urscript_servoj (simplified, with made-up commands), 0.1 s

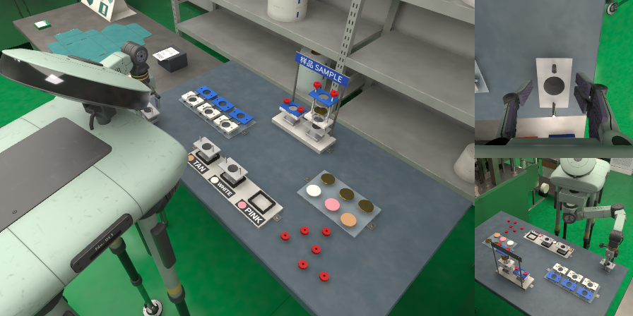R joints -104 105 79 101 73 97 105, 534 376 56, 0 0 -100, -96 27 0, 75. Torso joints 577. Base. Camera -110 -538 899, 55 40 -73, 59 -81 0
servoj([-1.8094, 1.8341, 1.3789, 1.7706, 1.2744, 1.7011, 1.8371])
rq_move(95)
set_torso([0.577])
set_base([0.000, 0.000, 0.0000])

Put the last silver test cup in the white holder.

rq_move(154)
